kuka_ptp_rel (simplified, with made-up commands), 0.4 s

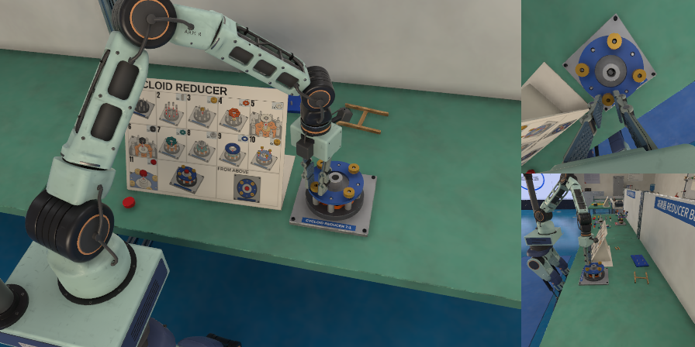R joints 15 44 -39 99 35 50 -45, 406 -349 103, 0 0 -100, -42 -91 0, 24. Torso joints 373. Base. Camera -387 -499 1024, 64 23 -74, 25 -96 -8

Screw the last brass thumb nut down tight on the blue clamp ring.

PTP_REL {A1 -6.54, A2 4.67, A3 -10.55, A4 0.21, A5 9.92, A6 4.40, A7 45.08}
GRIP(18.2)
SET_torso({t1 -1.2})
